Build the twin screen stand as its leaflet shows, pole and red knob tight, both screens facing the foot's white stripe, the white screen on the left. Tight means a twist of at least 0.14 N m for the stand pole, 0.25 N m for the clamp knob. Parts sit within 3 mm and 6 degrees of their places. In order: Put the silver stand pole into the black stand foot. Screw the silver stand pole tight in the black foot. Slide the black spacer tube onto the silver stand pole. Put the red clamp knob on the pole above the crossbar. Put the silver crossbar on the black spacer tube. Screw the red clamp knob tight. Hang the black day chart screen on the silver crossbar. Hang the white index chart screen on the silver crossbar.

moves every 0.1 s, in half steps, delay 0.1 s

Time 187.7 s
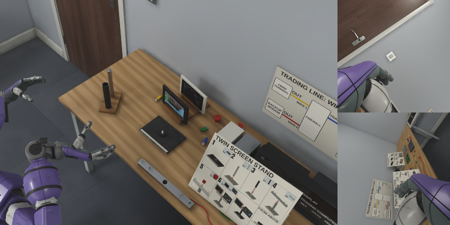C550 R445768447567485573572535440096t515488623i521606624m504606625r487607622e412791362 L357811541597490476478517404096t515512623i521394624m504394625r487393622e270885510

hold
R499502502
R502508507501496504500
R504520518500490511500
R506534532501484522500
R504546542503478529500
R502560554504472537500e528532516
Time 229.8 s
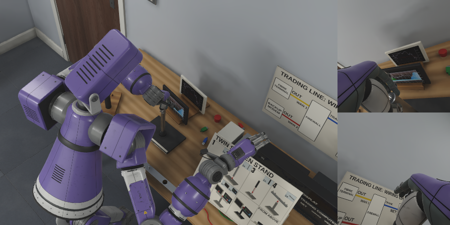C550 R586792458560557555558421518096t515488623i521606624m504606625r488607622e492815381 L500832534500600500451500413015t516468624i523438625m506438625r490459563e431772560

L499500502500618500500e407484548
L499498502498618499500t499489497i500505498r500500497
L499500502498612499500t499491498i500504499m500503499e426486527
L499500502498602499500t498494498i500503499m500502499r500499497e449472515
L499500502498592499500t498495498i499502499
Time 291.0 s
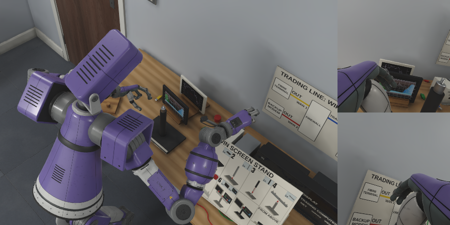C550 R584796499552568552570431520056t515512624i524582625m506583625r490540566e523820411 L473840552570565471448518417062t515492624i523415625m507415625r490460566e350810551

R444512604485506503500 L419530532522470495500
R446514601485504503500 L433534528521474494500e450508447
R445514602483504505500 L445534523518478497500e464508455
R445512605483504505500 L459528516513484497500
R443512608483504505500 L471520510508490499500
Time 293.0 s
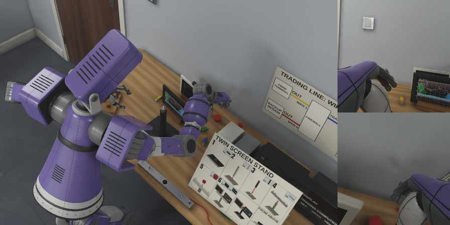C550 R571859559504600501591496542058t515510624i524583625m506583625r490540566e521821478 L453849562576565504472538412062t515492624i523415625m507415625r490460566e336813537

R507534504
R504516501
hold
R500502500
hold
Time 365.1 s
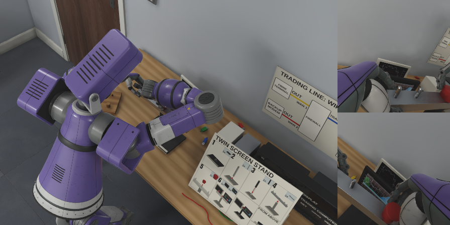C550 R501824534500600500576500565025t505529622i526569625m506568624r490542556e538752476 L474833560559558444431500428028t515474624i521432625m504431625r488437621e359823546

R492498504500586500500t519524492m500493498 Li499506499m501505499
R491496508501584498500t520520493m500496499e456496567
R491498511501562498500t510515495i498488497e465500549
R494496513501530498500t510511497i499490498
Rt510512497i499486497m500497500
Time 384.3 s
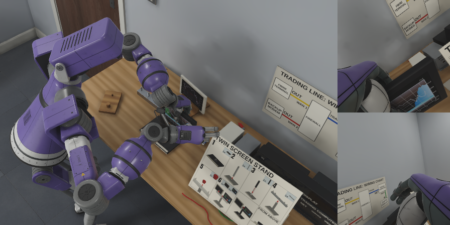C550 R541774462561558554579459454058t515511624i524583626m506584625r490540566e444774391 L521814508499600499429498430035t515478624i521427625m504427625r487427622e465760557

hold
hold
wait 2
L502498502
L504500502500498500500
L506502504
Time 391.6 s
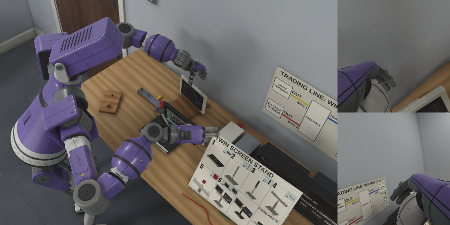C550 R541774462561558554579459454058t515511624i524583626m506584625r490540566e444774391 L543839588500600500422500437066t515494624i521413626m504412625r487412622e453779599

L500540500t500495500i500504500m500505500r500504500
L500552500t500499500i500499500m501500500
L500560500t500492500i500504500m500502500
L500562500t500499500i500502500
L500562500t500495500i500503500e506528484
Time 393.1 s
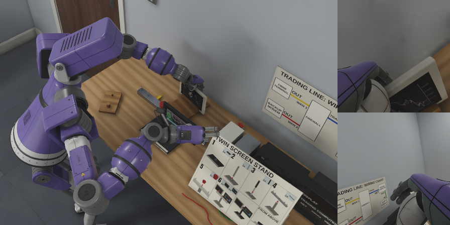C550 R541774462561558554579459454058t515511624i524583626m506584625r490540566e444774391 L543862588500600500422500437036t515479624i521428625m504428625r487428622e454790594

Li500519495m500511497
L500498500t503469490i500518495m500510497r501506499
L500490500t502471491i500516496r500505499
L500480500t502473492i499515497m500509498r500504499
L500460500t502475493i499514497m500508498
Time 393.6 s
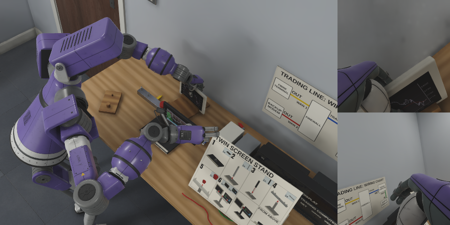C550 R541774462561558554579459454058t515511624i524583626m506584625r490540566e444774391 L542861588500600500422500437035t515479624i521428625m504428625r488428622e454790595

L500446500t501477494i499512497m500507498
L500444500t501478494
L500454500t501480495i500511497m500506498r500503499
L500472500500500502500i500511498
Lt500481496
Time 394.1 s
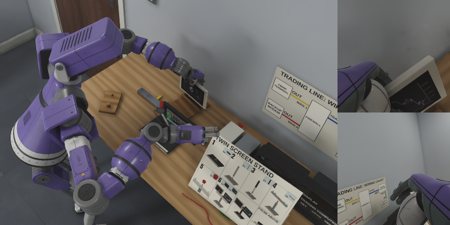C550 R541774462561558554579459454058t515511624i524583626m506584625r490540566e444774391 L543850588501600500422500437036t516479624i521428625m504428625r487428621e453784598

Lt500479495
hold
hold
L494492498
L484482496e492482516
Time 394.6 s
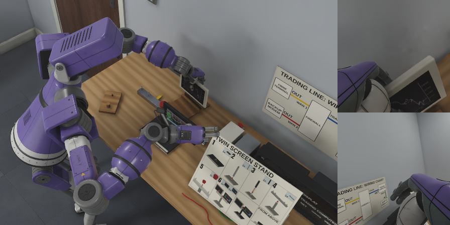C550 R541774462561558554579459454058t515511624i524583626m506584625r490540566e444774391 L542849588500600500422500437036t516479624i521428625m503428625r487429621e453784598

L470466492e484472530
L456452488t499479495r500502500e476466540
L442438486e466464548
L432424482e460456550
L424416480498500502500e456454548
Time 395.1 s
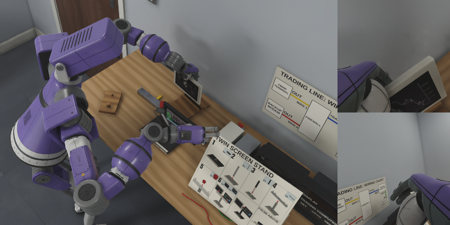C550 R541774462561558554579459454058t515511624i524583626m506584625r490540566e444774391 L530836585501600500422501437036t515479624i521428625m503428625r487428622e446776608

L422416476498502502500e460456540
L422416469498504502500e458454536
L422422464498504504500e466458526
L424420458498506502500t499480495r501503499e470458520
L424422452498508502500e476462514
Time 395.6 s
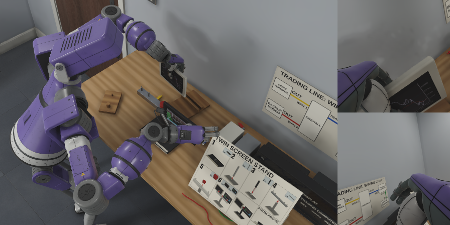C550 R541774462561558554579459454058t515511624i524583626m506584625r490540566e444774391 L511816578501600499420500440036t515479624i521428625m503428625r487428622e436765617

L426426448500510502500e482462508
L426424442500512504500e490456498
L428426442498510504500e492456496
L428430444498510502500e494456492
L430452448e500466490
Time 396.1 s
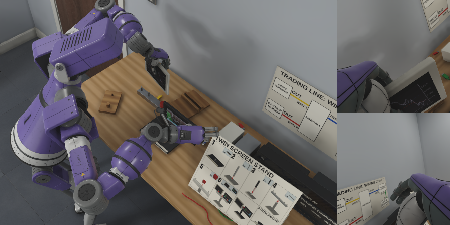C550 R541774462561558554579459454058t515511624i524583626m506584625r490540566e444774391 L492798564500600498415499447036t515479624i521428625m503428625r488428622e433755617

L436476450500498502500e508472484
L444510454498490502500e516470476
L450540458498482502500e524472470
L462562468500478502500e530476466
L472572478500478502500e534494468
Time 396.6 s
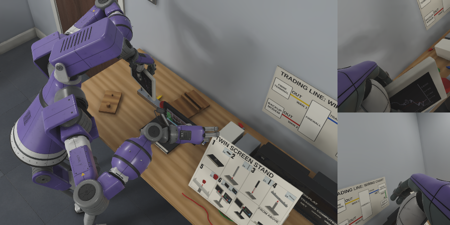C550 R541774462561558554579459454058t515511624i524583626m506584625r490540566e444773391 L478803553500600498421499439036t515479624i521428625m503428625r488428622e437748611

L484566488500482502500e532514478
L492550496500486502500e526522486
L500528502e512514494
L502516506498496502500e500510502
L504504504
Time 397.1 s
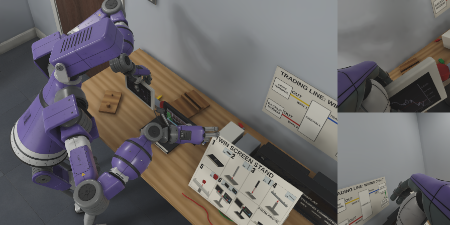C550 R541774462561558554579459454058t515511624i524583626m506584625r490540566e444774391 L476815553499600498428498431036t515479624i521428625m503428625r488428622e442752608

L502500502500500500500
hold
hold
L502498500
L504498502500498500500
L506502504500496500500
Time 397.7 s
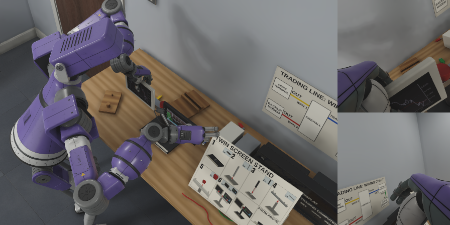C550 R541774462561558554579459454058t515511624i524583626m506584625r490540566e444774391 L477815553499600498428498431036t515479624i521428625m503428625r488428622e442752608

L506504506500496500500
L504508504
L502508502500498500500t500480495r500502500
L502510500
L500510500
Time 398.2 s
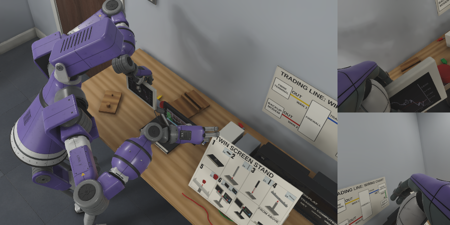C550 R541774462561558554579459454058t515511624i524583626m506584625r490540566e444774391 L478817554500600498430498429036t515479624i521428625m503428625r488428622e443753608

L500508500
L500504500
hold
L500500500
hold
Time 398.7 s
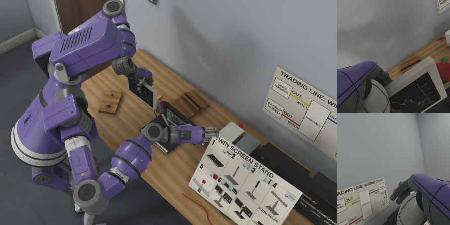C550 R541774462561558554579459454058t515511624i524583626m506584625r490540566e444774391 L478819554500600498430498429036t515479624i521428626m503428625r487427622e443754608

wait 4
L500502500
L500508500
L500516498
L500520498
L500520500
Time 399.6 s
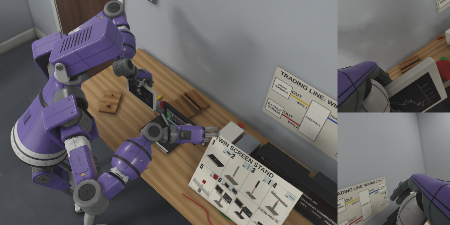C550 R541774462561558554579459454058t515511624i524583626m506584625r490540566e444774391 L478822554500600498430498429036t515479624i521428626m503428625r487427622e444756608

L500514500
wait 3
L500502500t500490498i500505499m500503499r500502500
Lt501500500i500501500m500501500r500501500
Lt500501500i500499500m500499500r500499500
Lt500501500i500498500m500498500r500498500
Lt500501500i500498500m500497500r500497500
Lt500502500i500497500m500497500r500497500
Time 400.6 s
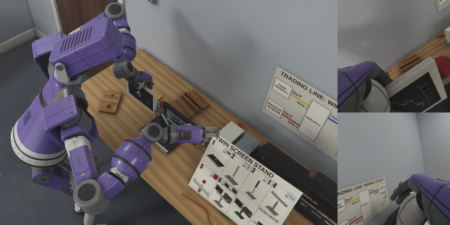C550 R541774462561558554579459454058t515511624i524583626m506584625r490540566e444774391 L478824554500600498430498429040t515481624i521426626m503425625r487426622e444758608

Lt500505500i500495500m500495500r500495500
Lt500504500m500497500
Lm501498500
hold
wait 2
L500492500t500505500i500495500m500495500r500495500
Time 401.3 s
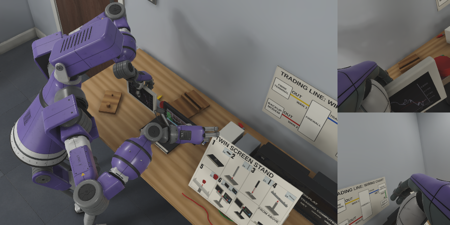C550 R541774462561558554579459454058t515511624i524583626m506584625r490540566e444774391 L478824554499600498430498429049t515485625i521421626m504421625r487421622e444758608

L500486500t500508500i500492500m500491500r500491500
L500472500
L500460500m500496500e490470502
L500444500e486458500
L498436500e480448498
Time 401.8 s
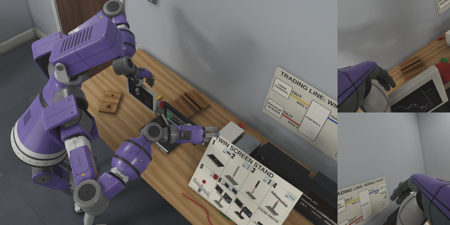C550 R541774462561558554579459454058t515511624i524583626m506584625r490540566e444774391 L478816554500600498430498429065t515493625i521413626m504413625r487412622e442752608

L496426500498504498500e468434498
L492418500498508496500
L486408502496512494500
L480406502494516492500
L474404504490522490500
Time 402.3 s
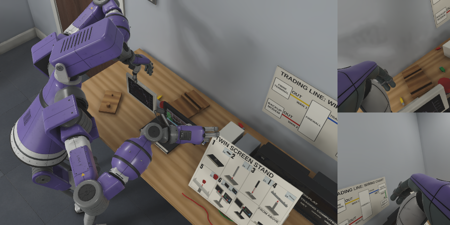C550 R541774462561558554579459454058t515511624i524583626m506584625r490540566e444774391 L475794554504600495424499435065t515493625i521413626m504413625r487412622e432739612

L472402506488526488500
L474410514488526486500
L480426526488528486500
L490452546488528486500
L500478564486528486500
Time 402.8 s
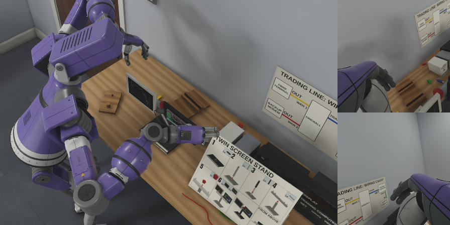C550 R541774462561558554579459454058t515511624i524583626m506584625r490540566e444774391 L470774559513598482411503454065t515493625i521413626m504413625r487412622e411742624

L509506582484530486500
L517526596484530486500
L521538602484530486500
L523544606484530486500
L523544608484530484500
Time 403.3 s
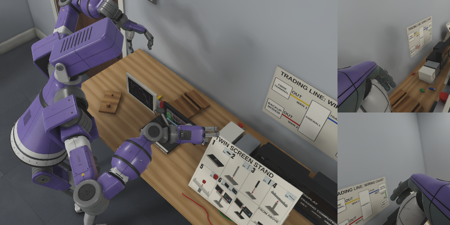C550 R541774462561558554579459454058t515511624i524583626m506584625r490540566e444774391 L475780582517592464403509479065t515493625i521413626m504413625r487412622e384764634

L523542606486528484500
L523542606486526484500
L523542602486524484500
L521540590488516484500
L519538578488506484500
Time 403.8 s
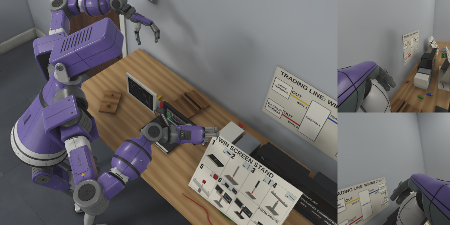C550 R541774462561558554579459454058t515511624i524583626m506584625r490540566e444774391 L481790607519584449402521497065t515493625i521413626m504413625r487412622e376771633

L516534556490492486500
L514532544492480488500
L514528532494472490500
L512526526494466490500
L512528524494462490500
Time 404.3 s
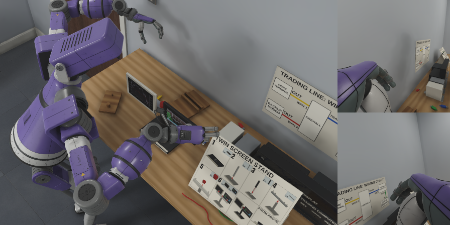C550 R541774462561558554579459454058t515511624i524583626m506584625r490540566e444774391 L486797618537577447407530479065t515493625i521413626m504413625r487412622e372773633

L510526522494462490500
L510524520494464490500
L510522520496466490500
L510520518496470490500
L508518514494476492500
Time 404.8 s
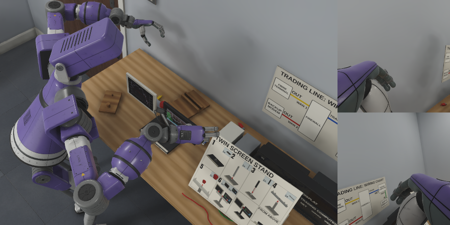C550 R541774462561558554579459454058t515511624i524583626m506584625r490540566e444774391 L489803624558570459421536451065t515493625i521413626m504413625r487412622e368773632

L508516512494478494500
L508516514496478494500
L508516514496476494500
L506512510496480494500
L506506508498486494500
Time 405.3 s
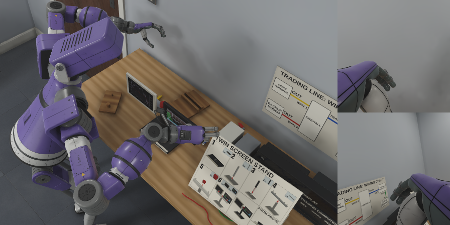C550 R541774462561558554579459454058t515511624i524583626m506584625r490540566e444774391 L492807627568565468433538435065t515493625i521413626m504413625r487412622e369774632

hold
hold
hold
hold
hold
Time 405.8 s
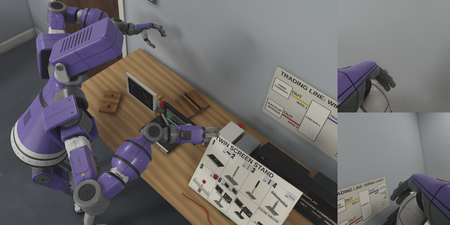C550 R541774462561558554579459454058t515511624i524583626m506584625r490540566e444774391 L492807628570564469436538434065t515493625i521413626m504413625r487412622e369774632

hold
hold
hold
hold
hold
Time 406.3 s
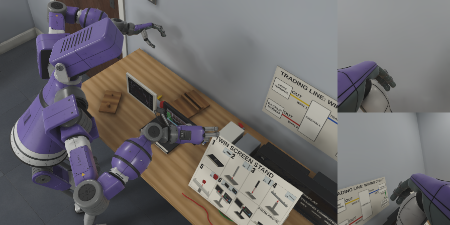C550 R541774462561558554579459454058t515511624i524583626m506584625r490540566e444774391 L492807628570564469436538434065t515493625i521413626m504413625r487412622e369774632

done
